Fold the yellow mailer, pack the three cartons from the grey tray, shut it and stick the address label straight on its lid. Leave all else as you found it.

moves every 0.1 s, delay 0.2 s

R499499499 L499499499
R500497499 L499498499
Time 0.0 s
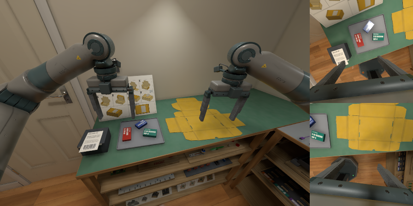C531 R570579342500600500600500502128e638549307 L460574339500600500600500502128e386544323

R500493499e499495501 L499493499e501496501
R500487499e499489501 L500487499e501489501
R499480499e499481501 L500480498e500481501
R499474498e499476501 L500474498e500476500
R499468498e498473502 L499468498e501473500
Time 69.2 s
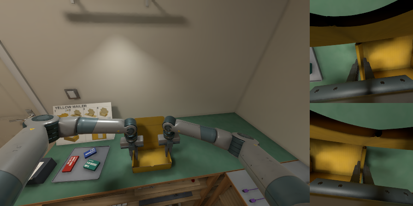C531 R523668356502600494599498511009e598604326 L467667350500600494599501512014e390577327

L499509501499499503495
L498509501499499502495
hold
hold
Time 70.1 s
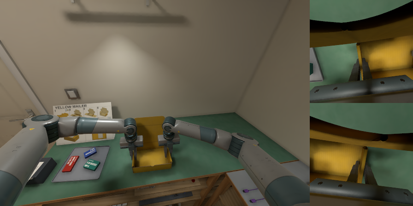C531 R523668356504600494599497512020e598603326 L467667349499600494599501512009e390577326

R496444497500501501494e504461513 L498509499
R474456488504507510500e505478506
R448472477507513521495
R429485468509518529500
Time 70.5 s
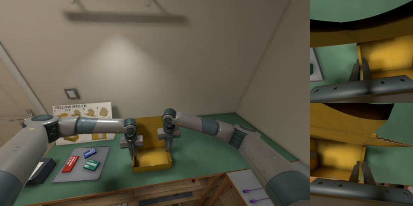C531 R520652355501600496599499510014e599593330 L467667349499600494599501512009e391577326

R421489467509519533500
R418493469508519536500
R417496472506519537492
R422502475504518536500
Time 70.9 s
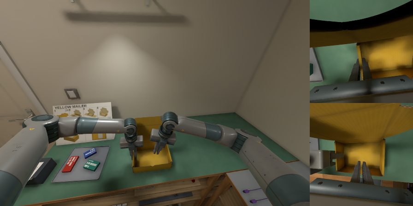C531 R495647345467594510594534491008e599603326 L467667349499600494599501512009e391577326

R431506479503515534500
R449507484502511526500
R469505490502507517500
R485502495501504509500
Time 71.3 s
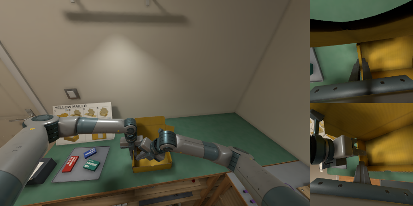C531 R472649337438575522572566478000e594624315 L467667349499600494599501512009e391577326

hold
hold
R500500500
hold
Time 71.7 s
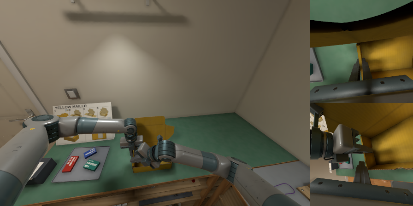C531 R468649336433570525565572476000e593629311 L467667349499600494599501512009e391577326

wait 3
R501501500
hold
hold
R501506501 L499504500499500501500
R502511502500499501500 L500501500500500501500
R502515501 L500500500
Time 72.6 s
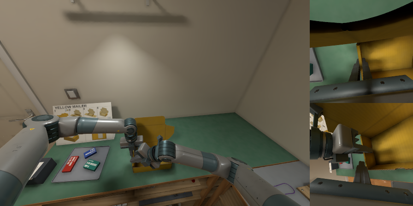C531 R468649336433570525565572476000e593629311 L467667349499600494599501512009e391577326

R502515500 L500500500
R501515498
R501519498 L499500499500500501507
R501523498
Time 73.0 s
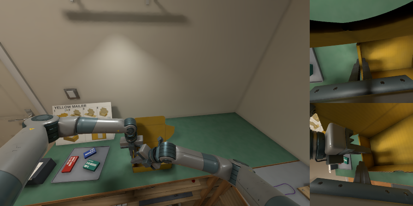C531 R468653336431568525564573477000e595631308 L467667349500600494599501512009e391577325

R501525498
R500527498
R500528498 L500500499500500500514
hold
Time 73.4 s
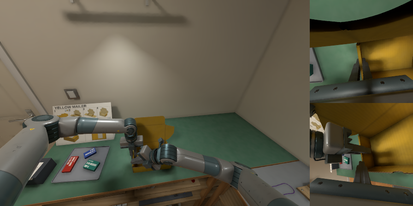C531 R468654337429566526562575478000e596632307 L467667350499600494599501512010e390578326

L499500500500500500487
hold
hold
hold
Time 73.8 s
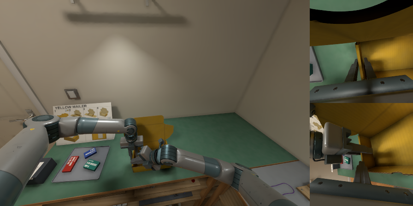C531 R468654338428565526561576479000e596632307 L467667350499600494599502512011e390578326

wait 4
R501517498
R501507498 L499500501500500500509
R501494498 L499504502499499501500
R502483497 L498504502499499502500
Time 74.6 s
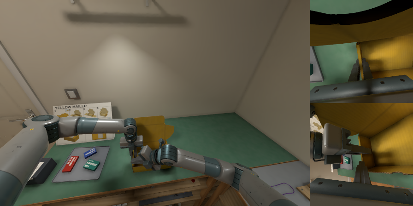C531 R468654338429565526561576478000e596632307 L467667350499600494599501512011e390578326

R513476493 L500490500499500502500
R524473489 L501470498
R524483488 L502451498
R512491489 L497446499500499501514
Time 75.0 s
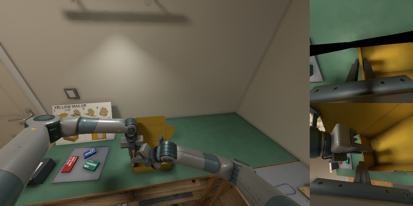C531 R470648335432569524565573476000e598628309 L467666349498600492599503512020e392575325

R486498477 L474459503500496501500
R462500460 L447478507501492500514e460484477
R446500445 L427492509501489500500e448489467
R441499440 L420497509502487500513
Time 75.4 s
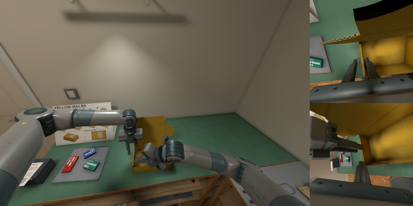C531 R472645330432569524565573476000e594629309 L462651350497600493599504514047e384567323

R442498438 L420497510502487500500
R447498442 L422498511502486500513
R464498458 L423499512502485501500
R482499478 L423502512502484501512
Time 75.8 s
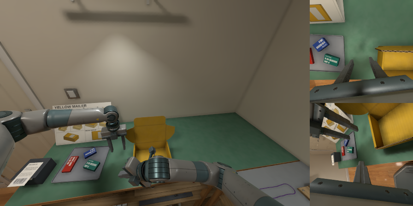C531 R453645311432569524565572476000e570639307 L437649354499600495596503529073e367565309

L423505512503482501500e468500462
Re499501498 L424509511503482500508e473501465
L429514509503483500500
L437518507502485500500
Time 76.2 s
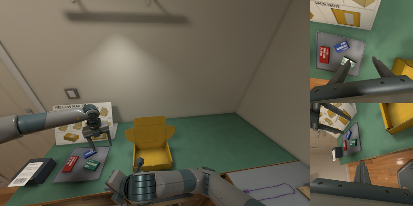C531 R446645303432569524565572476000e563641305 L410651358500600497588502547094e355565296

L454515505502489501500
L471510503501493501500
hold
L496501500501499501505
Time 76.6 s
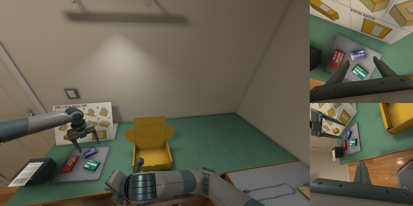C531 R446645303432569524565572476000e563641305 L390656361500600499579500561094e351567289

hold
hold
L501499499500500500497
hold
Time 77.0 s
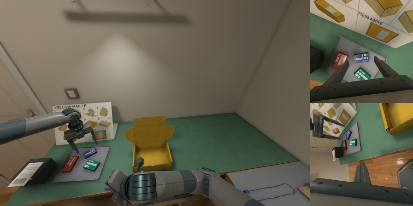C531 R446645303432569524565572476000e563641305 L388657362500600500578500562099e350567288

hold
hold
hold
hold
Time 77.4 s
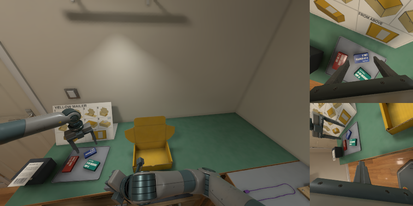C531 R446645303432569524565572476000e563641305 L388657362500600500578500562096e350567288

hold
R501499498 L501498498
L502497497
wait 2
L501499499
hold
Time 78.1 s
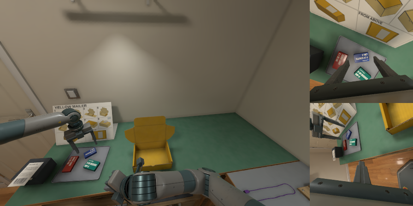C531 R446645303432569524565572476000e563641305 L388656361500600500578500562096e350567288

hold
L502516498500499500500
L503533498
L503543497501499500500
R501499499 L502538499501499500500
L501524498
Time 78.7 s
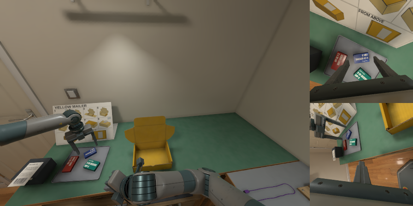C531 R446645303432569524565572476000e563641305 L388663361500600499578500563096e351571290

L501511499
hold
L502499499500500500467
hold
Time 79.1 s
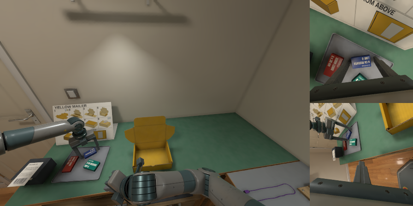C531 R446645303432569524565572476000e563641305 L389672361500600500577500563096e352574290

hold
hold
L501496499
L501486499
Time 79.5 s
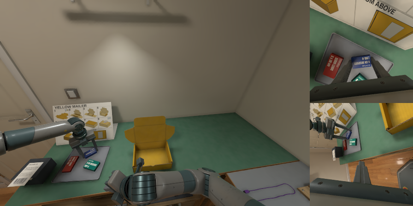C531 R446645303432569524565572476000e563641305 L389672361500600500577500563070e352574290

L501475499501500500490e497487498
L500466499
L500465499
L501474499
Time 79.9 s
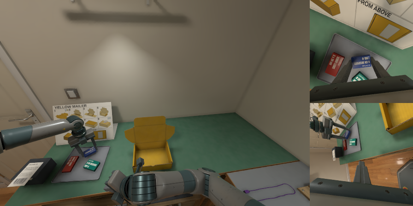C531 R446645303432569524565572476000e563641305 L389666361500600501577499563070e351570289

L501485499
hold
L501498499
hold
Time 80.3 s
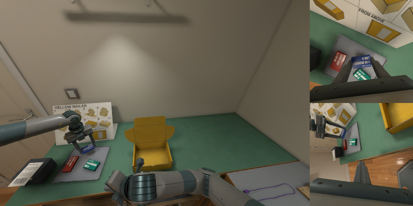C531 R446645303432569524565572476000e563641305 L389659361500600500577499563070e350568288

hold
L525492493500491500500
L550486488500482500500
L570481485500476501500
L575480484499475501500
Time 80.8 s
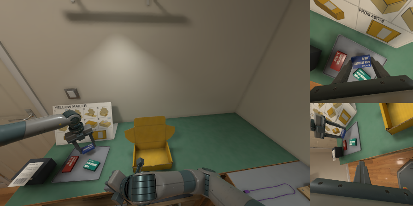C531 R446645303432569524565572476000e563641305 L392658360501600500574499567070e351568289

L576481486499476500500e524497533
L575482487499476499500e527494535
L575483489500477499500
R501499499 L576483490500477499500
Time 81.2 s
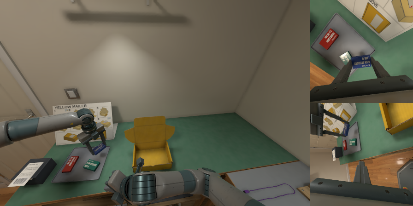C531 R446645303432569524565572476000e562641305 L417652355499600500552500586070e358566300

L578486492500477500500
L578489494500477500500
L578496496500476500500
L576502498500476499500e557506540
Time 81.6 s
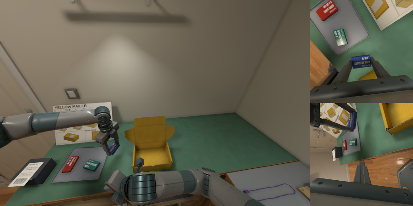C531 R446645303432569524565572476000e563641305 L443647352499600500527500596070e372566314

L571510500500477499500
L563514501501480499500
L546513501501485500500
L529508501501490500500
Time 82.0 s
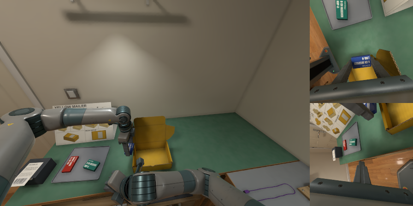C531 R446645303432569524565572476000e562641305 L467648352499600499499501600070e391569326

L514503500
hold
L502500499
hold
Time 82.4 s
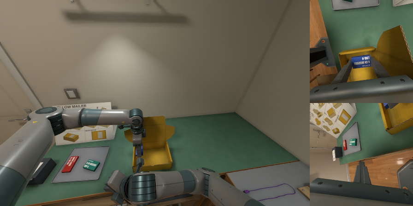C531 R446645302432569524565572476000e562641305 L477651352499600500488500599070e397571329

hold
hold
L501515500
L501532500500500499500
L501546500
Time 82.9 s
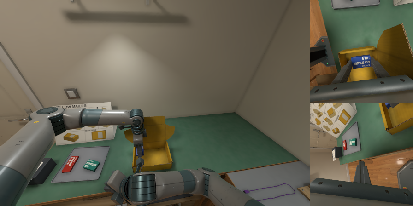C531 R446645303432569524565572476000e562641305 L477652353500600500488500599070e397571329

L501547500
L501539499
L500528499
L500515499
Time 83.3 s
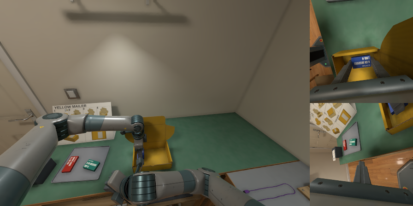C531 R446645303432569524565572476000e562641305 L478666353500600500488500599070e399581328

hold
hold
hold
hold
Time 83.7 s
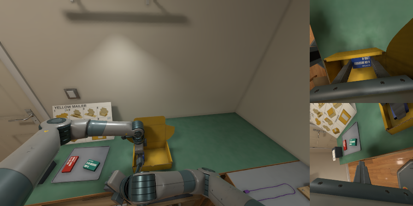C531 R446645303432569524565572476000e562641305 L478672353501600500488500599070e399583328

L501500499500500500514
L501500499500500500509
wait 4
L500495499
L500479499
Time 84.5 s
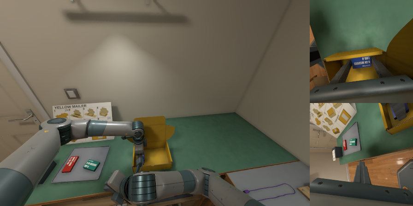C531 R446645303432569524565572476000e562641305 L478672353500600500488500599079e399584328

L500459498500500500508
L495442490e488465501
L487436482500500500506
L472440476
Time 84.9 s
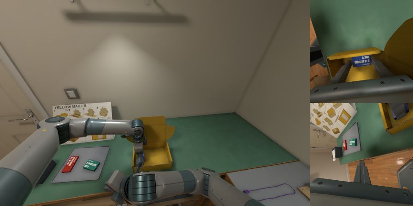C531 R446645302432569524565572476000e562641305 L477664353501600500488500599087e397578328

L457448476500501501504
L443460480
L434472483499501501504
L429483487
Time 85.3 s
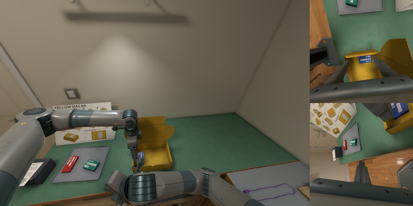C531 R446645302432569524565572476000e562641305 L467645346500600501488499599097e383566322

L426491490499500500504e443491451
L426497492
L426501494499500500503
L425505495
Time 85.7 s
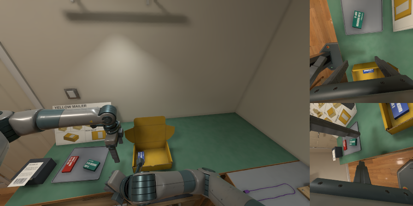C531 R446645303432569524565572476000e562641305 L443639342501600501489500599105e363563306

L424509497500500501504
L425512498e468503450
L427515499500501501503e474501455
L429517501
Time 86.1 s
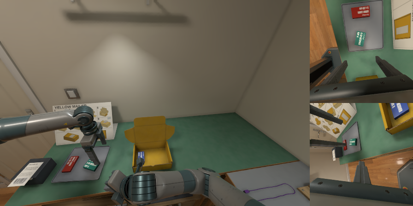C531 R446645303432569524565572476000e563641305 L418641341501600500489500599112e349564287

L430520501500501501503
L430524501
L431527501
L436528502
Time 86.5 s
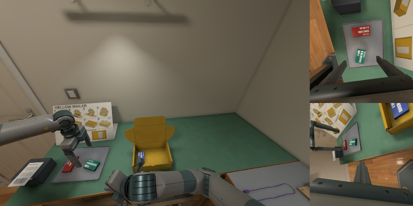C531 R446645303432569524565572476000e563641305 L393648342501600499490501600118e342565273

L444528502
L461521501
L476513500501500501505
L490505500
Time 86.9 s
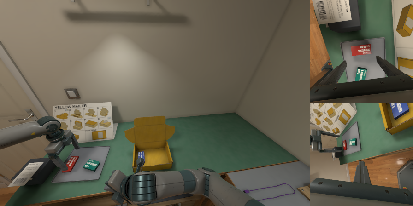C531 R446645303432569524565572476000e563641305 L372658343501600499490501600118e340567267

L497501499501500501497
hold
hold
L501498500500500500500
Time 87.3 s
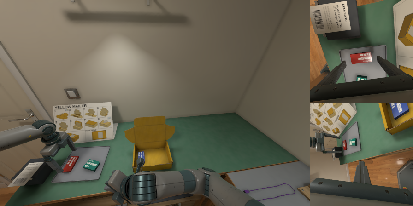C531 R446645303432569524565572476000e563641305 L367660343500600500490500600120e340568266

hold
hold
hold
L501512499500501500500
